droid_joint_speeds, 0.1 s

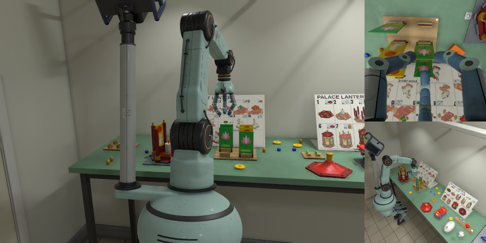R joints 10 1 103 2 66 -73, 400 -66 1023, -1 0 -100, 45 89 0, 33, tips 0 -25 147, 21 12 146, -21 12 146. Torso joints 178. Base. Camera -925 -195 1274, 95 24 -21, 24 -97 -4

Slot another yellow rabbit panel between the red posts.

[0.10, 0.10, -0.05, 0.03, -0.04, 0.19, 0.76, 0.000, 0.000, 0.000, 0.000, 0.000, 0.000, 0.000, 0.000, 0.000, 0.000, 0.000, 0.000, 0.00]
